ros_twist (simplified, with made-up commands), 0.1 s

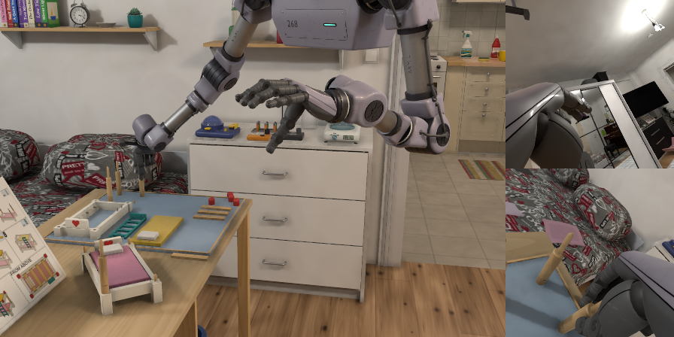R 140 -753 89, 0 1 -100, -41 -91 -1, 10, tips 16 33 124, 22 59 125, 5 58 126, -11 40 61, -27 37 55. L 476 232 478, 80 -27 -54, -56 -1 -83, 96, tips 15 12 123, 26 -105 124, 5 -106 125, -16 -106 122, -40 -102 103. Base. Camera 1130 936 679, -65 -71 -28, -74 67 0

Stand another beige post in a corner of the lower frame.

right_twist: {linear: {x: -0.002, y: 0.000, z: 0.009}, angular: {x: 0.00, y: 0.00, z: 0.00}}
right_gripper: {position: 0.000}
right_thumb: {thumb_x: 0.000, thumb_y: 0.000, thumb_z: 0.000}
right_index: {index_x: 0.000, index_y: 0.000, index_z: 0.000}
right_middle: {middle_x: 0.000, middle_y: 0.000, middle_z: 0.000}
right_ring: {ring_x: 0.000, ring_y: 0.000, ring_z: 0.000}
right_little: {little_x: 0.000, little_y: 0.010, little_z: -0.016}
left_twist: {linear: {x: 0.000, y: 0.000, z: 0.000}, angular: {x: 0.00, y: 0.00, z: 0.00}}
left_gripper: {position: 0.096}
left_thumb: {thumb_x: 0.000, thumb_y: 0.000, thumb_z: 0.000}
left_index: {index_x: 0.000, index_y: 0.000, index_z: 0.000}
left_middle: {middle_x: 0.000, middle_y: 0.000, middle_z: 0.000}
left_ring: {ring_x: 0.000, ring_y: 0.000, ring_z: 0.000}
left_little: {little_x: 0.000, little_y: 0.000, little_z: 0.000}
cmd_vel: {linear: {x: 0.000, y: 0.000}, angular: {z: 0.00}}
